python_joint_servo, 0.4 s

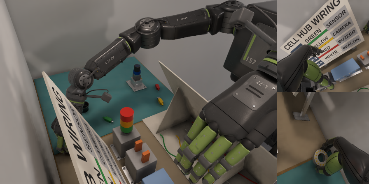R joints 80 23 -102 38 -61 40 143, 688 -195 17, 1 -1 -100, 77 63 0, 49, tips 15 14 124, 24 78 125, 6 78 125, -10 40 63, -21 39 58. L joints 88 35 -55 104 61 -106 55, 519 150 322, 0 0 -100, -100 0 0, 96, tips 15 12 123, 21 -106 124, 4 -106 125, -13 -107 122, -28 -104 102. Torso joints 446. Base. Camera 729 247 588, -42 -65 -64, -86 50 6
right.servo_j([1.396, 0.401, -1.778, 0.665, -1.070, 0.699, 2.492])
right.gripper.move(0.049)
right.move_thumb(0.015, 0.014, 0.124)
right.move_index(0.024, 0.078, 0.125)
right.move_middle(0.006, 0.078, 0.125)
right.move_ring(-0.010, 0.040, 0.063)
right.move_little(-0.021, 0.039, 0.058)
left.servo_j([1.537, 0.611, -0.957, 1.811, 1.067, -1.844, 0.956])
left.gripper.move(0.096)
left.move_thumb(0.015, 0.012, 0.123)
left.move_index(0.021, -0.106, 0.124)
left.move_middle(0.004, -0.106, 0.125)
left.move_ring(-0.013, -0.107, 0.122)
left.move_little(-0.028, -0.104, 0.102)
torso.move(0.446)
base.move(0.000, 0.000, 0.000)

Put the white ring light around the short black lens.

right.servo_j([1.433, 0.423, -1.792, 0.710, -1.082, 0.711, 2.530])
right.gripper.move(0.034)
right.move_thumb(0.016, 0.032, 0.122)
right.move_index(0.023, 0.068, 0.124)
right.move_middle(0.006, 0.069, 0.123)
right.move_ring(-0.010, 0.040, 0.059)
right.move_little(-0.021, 0.040, 0.055)
